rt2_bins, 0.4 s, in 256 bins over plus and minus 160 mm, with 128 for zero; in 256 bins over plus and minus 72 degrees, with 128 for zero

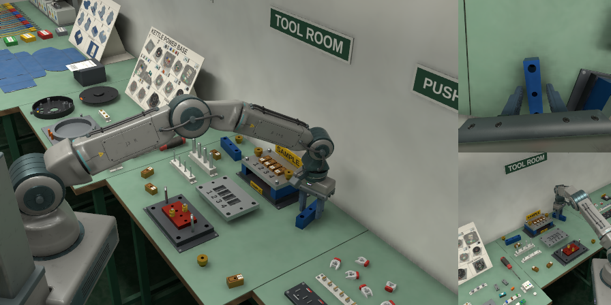R 371 -625 29, 1 0 -100, 50 87 1, 42. Base. Camera -789 -605 943, 83 15 -53, 18 -98 0

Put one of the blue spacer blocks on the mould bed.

0 128 128 127 128 128 128 251 128 128 128
